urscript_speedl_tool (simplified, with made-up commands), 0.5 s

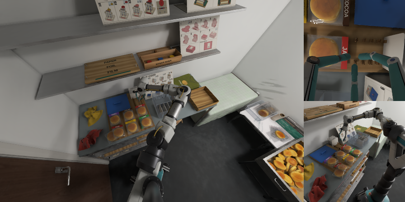R -146 951 644, -25 97 -1, 9 3 100, 21, tips 0 -17 200, 15 9 200, -14 9 199. Base. Head -68 56. Camera 1096, 0 84 55, 100 0 0

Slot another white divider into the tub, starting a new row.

speedl(in_tool([0.090, 0.178, 0.030, -0.10, 0.04, -0.67]), a=5)
rq_move(224)
set_thumb([0.000, 0.000, 0.000])
set_index([0.000, 0.000, 0.000])
set_middle([0.000, 0.000, 0.000])
set_base([0.000, 0.000, 0.000])
set_head([0.00, 0.00])
